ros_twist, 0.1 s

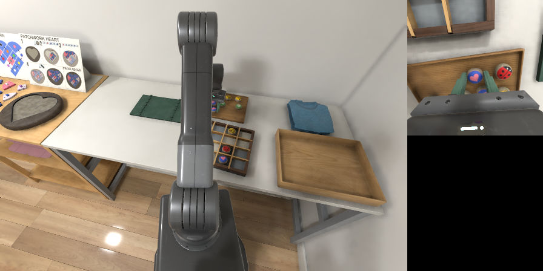R 644 -136 847, 0 0 -100, 41 91 0, 39. Base. Camera -90 -8 1513, 63 -6 -77, -10 -100 0

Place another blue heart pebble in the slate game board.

twist: {linear: {x: -0.096, y: 0.018, z: 0.122}, angular: {x: 0.00, y: 0.00, z: 0.00}}
gripper: {position: 0.036}
cmd_vel: {linear: {x: 0.000, y: 0.000}, angular: {z: 0.00}}
